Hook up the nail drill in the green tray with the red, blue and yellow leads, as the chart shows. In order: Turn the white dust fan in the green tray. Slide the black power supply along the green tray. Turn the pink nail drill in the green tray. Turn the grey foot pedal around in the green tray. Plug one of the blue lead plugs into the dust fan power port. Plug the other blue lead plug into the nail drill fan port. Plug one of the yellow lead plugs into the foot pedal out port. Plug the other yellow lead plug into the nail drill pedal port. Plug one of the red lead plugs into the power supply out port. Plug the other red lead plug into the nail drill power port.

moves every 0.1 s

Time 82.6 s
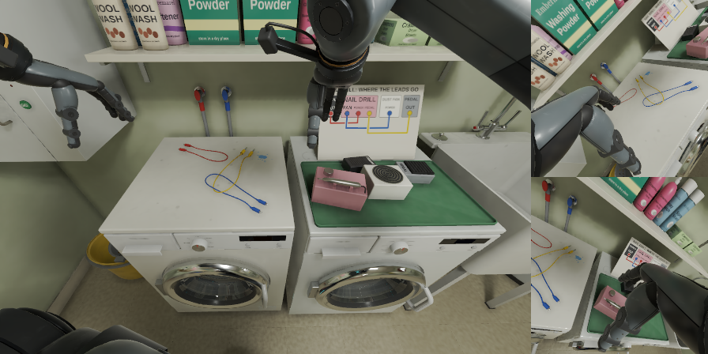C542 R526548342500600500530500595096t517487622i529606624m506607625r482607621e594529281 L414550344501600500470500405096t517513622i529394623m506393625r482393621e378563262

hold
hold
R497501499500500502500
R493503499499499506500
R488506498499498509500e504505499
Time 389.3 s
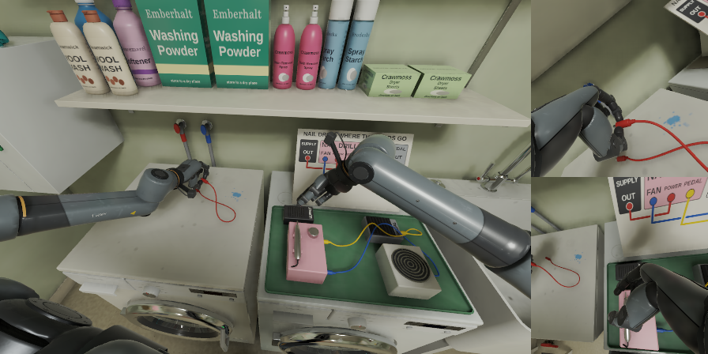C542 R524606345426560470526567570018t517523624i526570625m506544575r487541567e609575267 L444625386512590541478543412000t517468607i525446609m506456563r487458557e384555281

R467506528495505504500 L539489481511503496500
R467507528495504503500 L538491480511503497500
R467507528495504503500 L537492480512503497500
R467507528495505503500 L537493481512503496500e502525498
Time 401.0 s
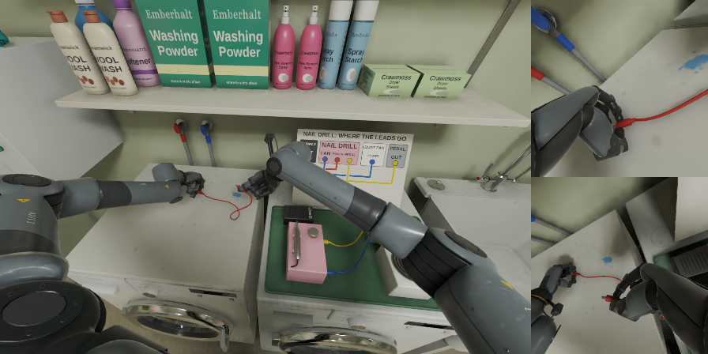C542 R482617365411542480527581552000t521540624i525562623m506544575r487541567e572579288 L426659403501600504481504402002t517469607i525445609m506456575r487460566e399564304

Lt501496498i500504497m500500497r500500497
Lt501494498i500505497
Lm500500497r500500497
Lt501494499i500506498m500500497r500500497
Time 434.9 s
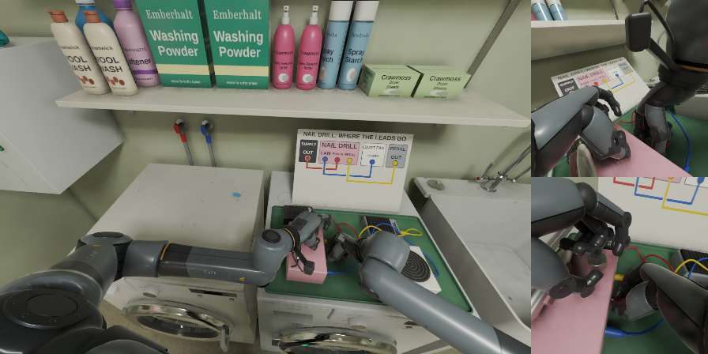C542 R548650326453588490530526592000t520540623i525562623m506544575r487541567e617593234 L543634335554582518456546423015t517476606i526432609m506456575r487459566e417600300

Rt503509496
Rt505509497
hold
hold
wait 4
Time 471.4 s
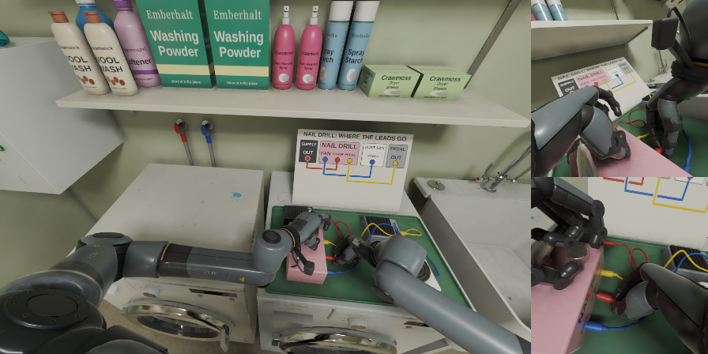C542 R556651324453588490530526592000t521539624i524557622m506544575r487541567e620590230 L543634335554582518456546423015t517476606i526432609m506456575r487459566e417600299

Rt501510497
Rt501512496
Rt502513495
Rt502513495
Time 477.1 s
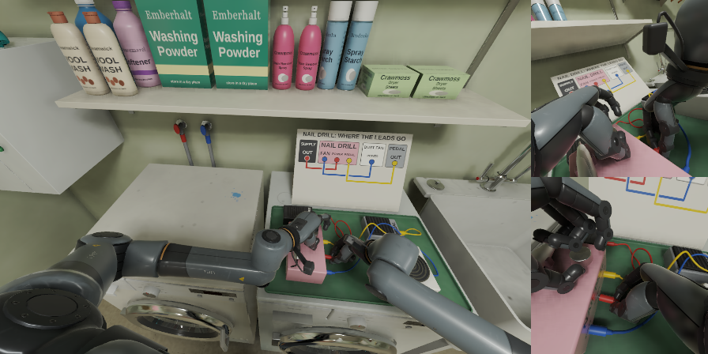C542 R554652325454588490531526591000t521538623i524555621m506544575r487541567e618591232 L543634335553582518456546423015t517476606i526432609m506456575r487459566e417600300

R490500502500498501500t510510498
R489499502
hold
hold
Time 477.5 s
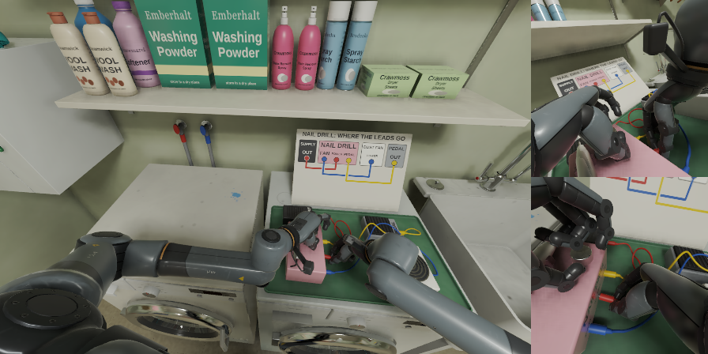C542 R553652325454588490530527592000t522539624i524556622m506544575r487541567e618591233 L542634336553583518456546423016t517476606i526432609m506456575r487459566e416599300

L499512500
hold
hold
hold
hold
hold
L500512499
Lt501508501
hold
hold
hold
Lt502508501
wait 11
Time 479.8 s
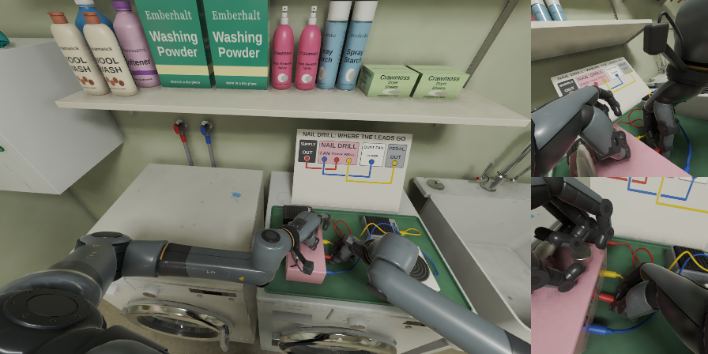C542 R553652325454588489530527592000t522539624i524556622m506544575r487541567e618591232 L542634336553583518456546423016t517476606i526432609m506456575r487459566e416600300

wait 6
R490498503
R491498504
hold
R491498504
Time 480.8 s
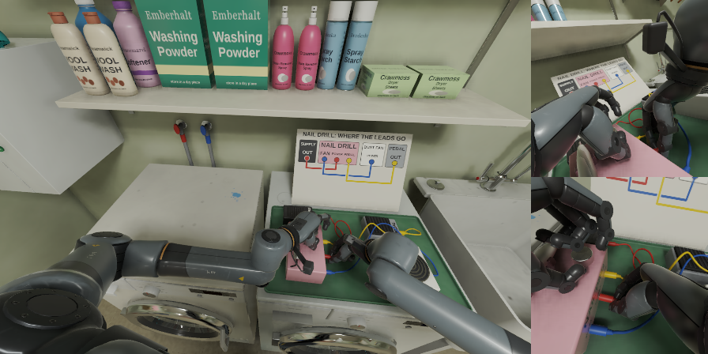C542 R553652326453588489529527592000t522539624i524556622m506544575r487541567e618591233 L543634336553582518456546423016t518476606i526432609m506456575r487459566e416600300

hold
R493498504
hold
Lt501508501
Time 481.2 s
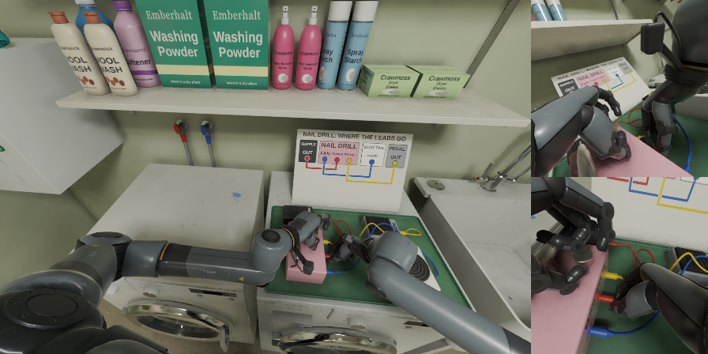C542 R553652326454588489529527592000t522539624i524556622m506544575r487541567e618591233 L542634336553582519456546423016t518476606i526432609m506456575r487459566e416600300

Rt500505497
R492498502500501501500t499505496 Lt500508501
hold
Rt503508495
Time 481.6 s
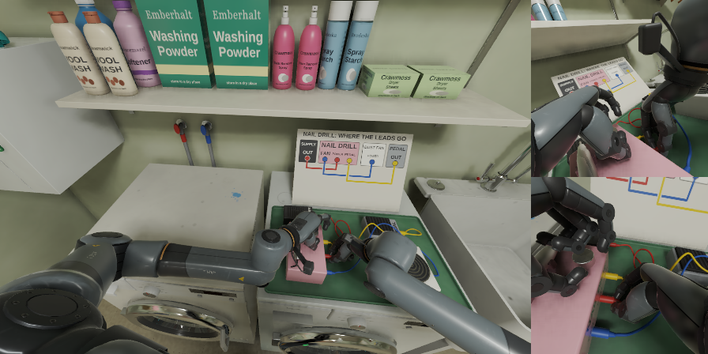C542 R553652326453588490531527591000t519539622i524556621m506544575r487541567e618592233 L543634335554582518456546423016t518476606i526432609m506456575r487459566e417600299

R494499501501499501500t506511495
Rt509514496
hold
Rt505514496
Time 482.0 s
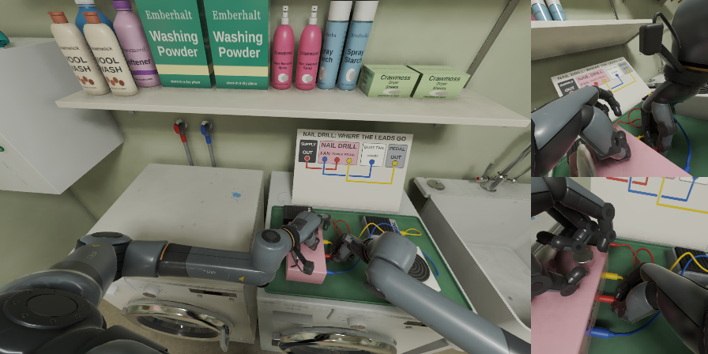C542 R553652326453588490530527592000t520540622i524557622m506544575r487541567e618592233 L543634335553582518456546423016t517476606i526432609m506456575r487459566e416600300

Rt505513496
Rt506512496
Rt508511496i499491497
Rt510511496
hold
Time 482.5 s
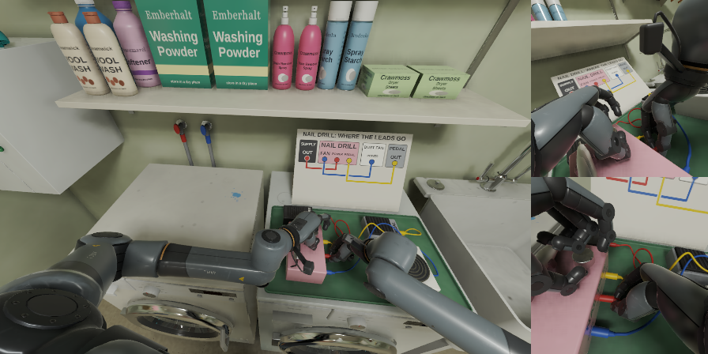C542 R553652326453588490530527592000t521541623i524557622m506544575r487541567e618592233 L543634336554582518456546423016t517476606i526432609m506456575r487459566e417600300

hold
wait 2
R496499502
R499499502
R500500502
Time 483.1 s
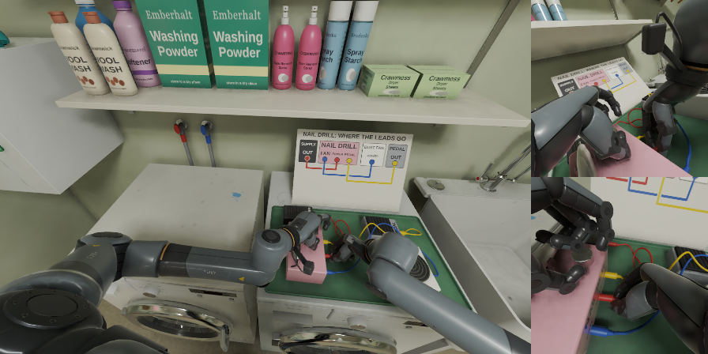C542 R553652326453588490530527592000t523541623i524557622m506544575r487541567e618591232 L543634335554582518456546423015t517476606i526432609m506456575r487459566e417600300

R501500502
R502499502t500512496
R502499502t498512496
R502499502t496511496 Lt499509501
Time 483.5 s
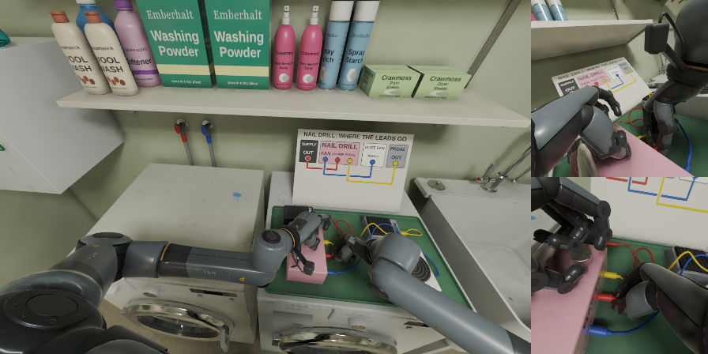C542 R554652326453588490529527592000t521543622i524556622m506544575r487541567e619591232 L543634335554582518456546423015t518476606i526432609m506456575r487459566e417600299

L501512499
Rt501508497
Rt504508497 Lt498508500
R503500501
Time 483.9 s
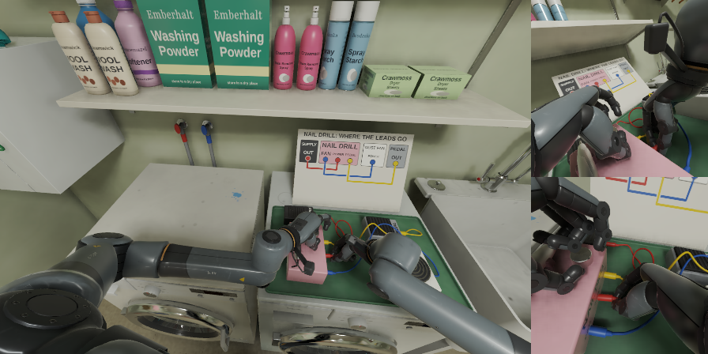C542 R554652326453588490530526592000t521544622i524556622m506544575r487541567e619591232 L543634335554582518456546423015t518476606i526432609m506456575r487459566e417600299

hold
hold
hold
R501500501
hold
hold
hold
hold
hold
hold
Lt499509501
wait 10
Lt500509501
hold
hold
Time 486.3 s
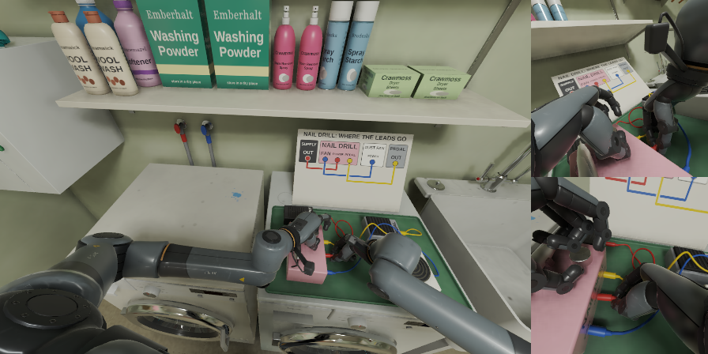C542 R555652326453588490530526592000t522544622i524555622m506544575r487541567e619591232 L543634335554582518456546423015t517476606i526432609m506456575r487459566e417600299

hold
hold
hold
hold
Lt499509501
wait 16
Lt498508501
hold
hold
hold
hold
R500500502t495483501i501509503 L500510500e500505495
Rt493474501i501517504 L500508500t499509501
R500500501t493472500i502519504 L500505500
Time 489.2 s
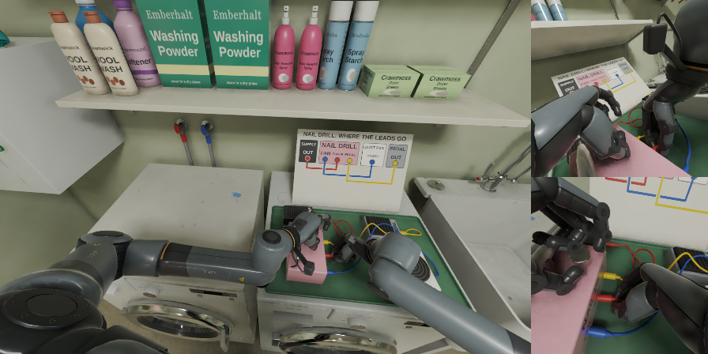C542 R554652326453588490530526592004t518532623i525563624m506544575r487541567e619591232 L543634335554582518456546423015t517476606i526432609m506456575r487459566e417599300

Rt498489500i501508501 L500501500
Rt501500500i500499499 L500493499
R500499500t502505501 L500485498
R501492500 L499478499t501498500
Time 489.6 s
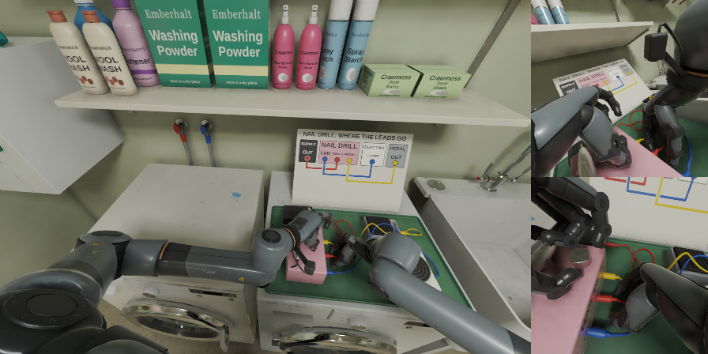C542 R554651326453588490530527592018t516522623i526569625m506544575r487541567e619591231 L543631335554582519457547423023t516484607i526432609m506456575r487459566e417599300

R502483500e506489502 L497475498t501493500e495488508
R503479500t500501500 L489472493t501492500e487483506
R503477501 L481471489e481481501
R502469501 L485481492
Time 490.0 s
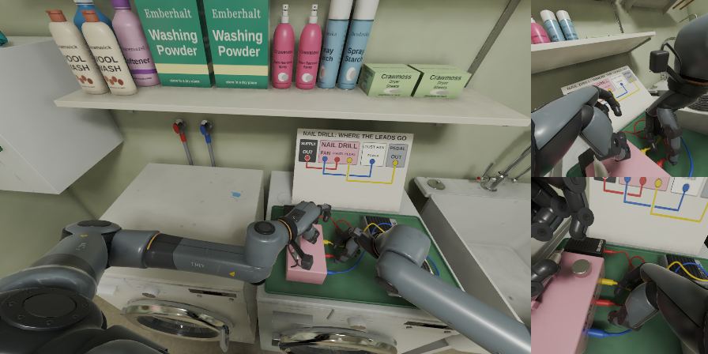C542 R555643326453588490530527592016t517524624i526569625m506544575r487541567e621586232 L538619332555581520457547423016t517476607i526432609m506456575r487459566e411592301

R502464501 L494493497
R502476500
R501492500
hold
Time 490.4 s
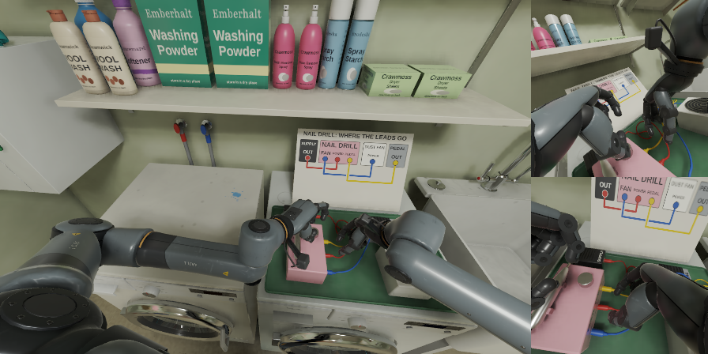C542 R556633326453588490530527592016t517524624i526569625m506544575r487541567e623581232 L537617331555581520457547423015t517476607i526432609m506456575r487459566e410591301

R500500500
L500500499
hold
hold
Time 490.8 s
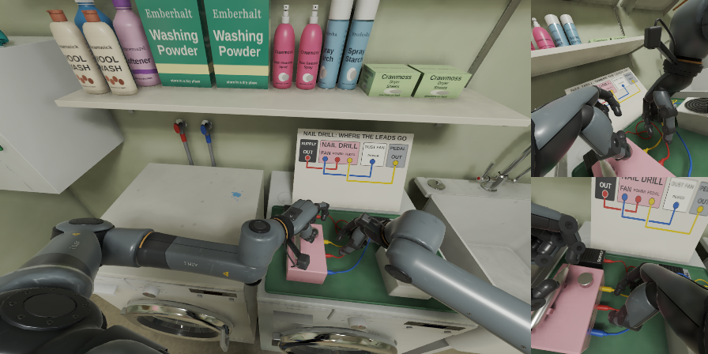C542 R556633326453588490530527592016t517524624i526569625m506544575r487541567e623581232 L537617331555581520457547423015t517476607i526432609m506456575r487459566e410591301

R500500500
hold
R499500499
hold
hold
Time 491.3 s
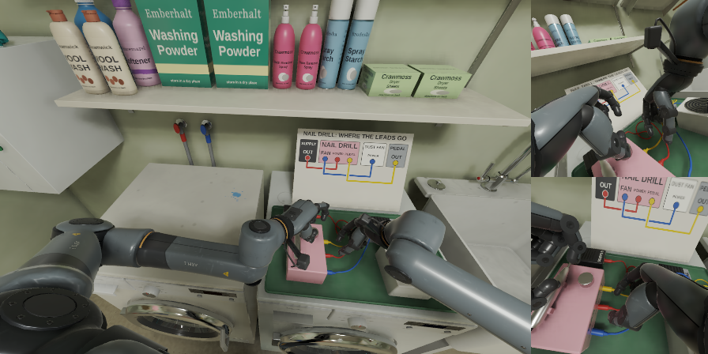C542 R556633326453588490530527592016t517524624i526569625m506544575r487541567e623581232 L537617331555581520457547423015t517476607i526432609m506456575r487459566e410591301

R500486497 L496497500
R500471493 L491495500
R503460488 L489494500
R510458485 L489494500
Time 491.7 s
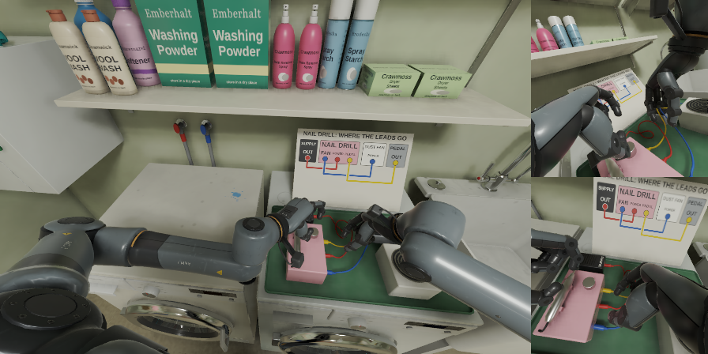C542 R557620322453588490530526592016t517524624i526569625m506544575r487541567e626576230 L534615331555581520457547423015t517476607i526432609m506456575r487459566e407589300

R526468483e511461475 L487493500
R541482482 L486492500
R549491482 L485491500
R550495483 L484491500
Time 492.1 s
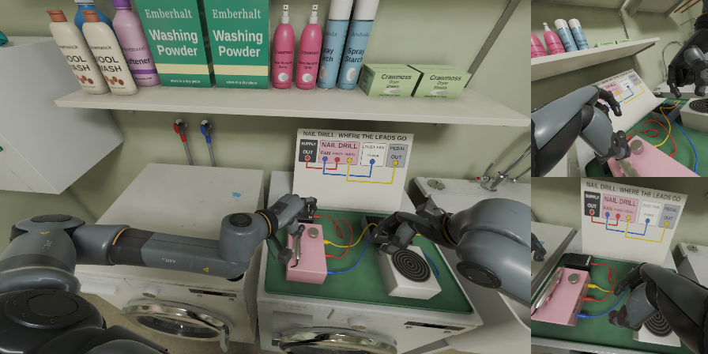C542 R574613315453588490530526592016t517524624i526569625m506544575r487541567e629558217 L527611332555581520457548423015t517476607i526432609m506456575r487459566e401584298

R550496484 L483490501
R550496485 L483491501
R550496484 L483491501
R550496484 L484491501e486478492
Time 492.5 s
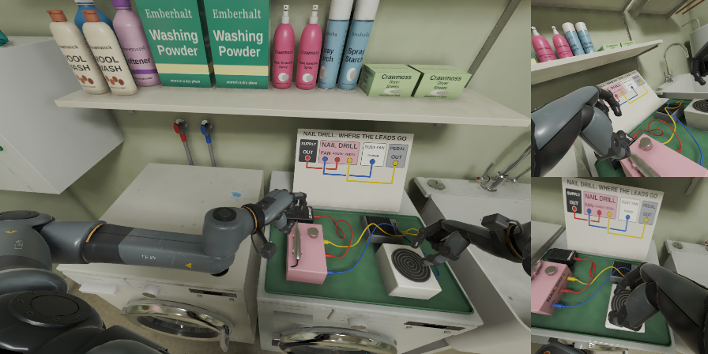C542 R596611308453588490530527592016t517524624i526569625m506544575r487541567e626538205 L520607332555581520457547423015t517476607i526432609m506456575r487459566e395576294

R551496484 L485491500
R551497483 L486492500e489476493
R550497483 L489494499e492465500
R547497484 L491495500e498453507
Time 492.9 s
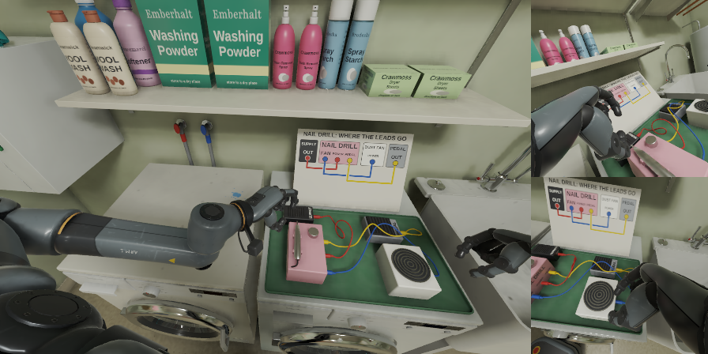C542 R617610302453588490530526592016t517524624i526569625m506544575r487541567e621527202 L515604331555581520457548423015t517476607i526432609m506456575r487459566e390565292

R537498488e498496500 L494496501500501500500e503452509
R527499491e499500499 L494496501e505454507
R519499493e500501498 L492495503499499500500e504461502
R510498496 L493496503e502478499
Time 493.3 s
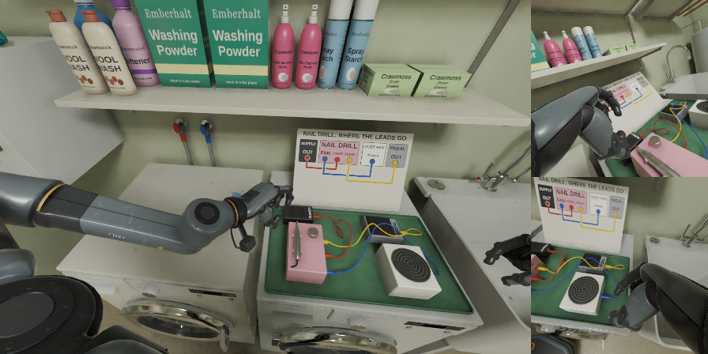C542 R628609298453588490530527592016t517524624i526569625m506544575r487541567e620526201 L512602332555581520458547423015t517476607i526432609m506456575r487459566e391546295

Le500494499
L499500500500500500500
L500500500
hold
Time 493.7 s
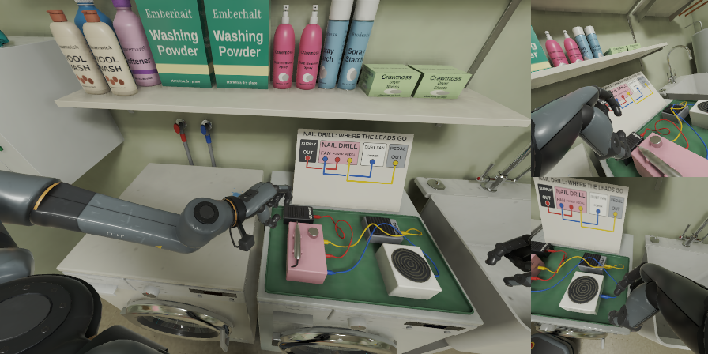C542 R628609298453588489530527592016t517524624i526569625m506544575r487541567e621526201 L512602332555581520458547423015t517476607i526432609m506456575r487459566e392544294

hold
R500500500
hold
hold
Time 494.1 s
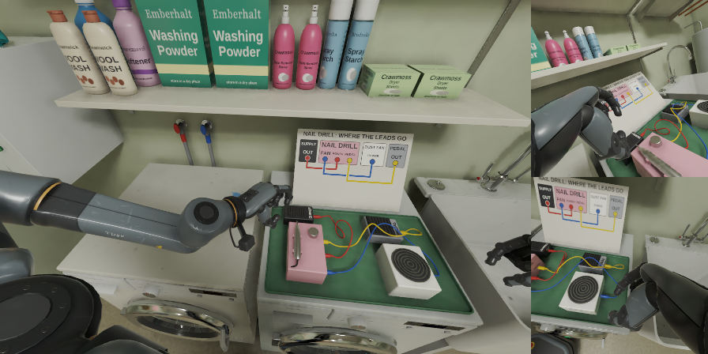C542 R628609298453588489530527592016t517524624i526569625m506544575r487541567e621526202 L512602332555581520458547423015t517476607i526432609m506456575r487459566e392544294

hold
hold
hold
hold
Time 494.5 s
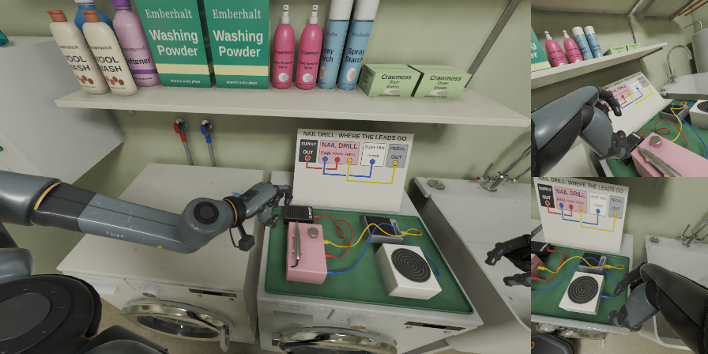C542 R628609298453588489530527592016t517524624i526569625m506544575r487541567e621526202 L512602332555581520458547423015t517476607i526432609m506456575r487459566e392544294

done
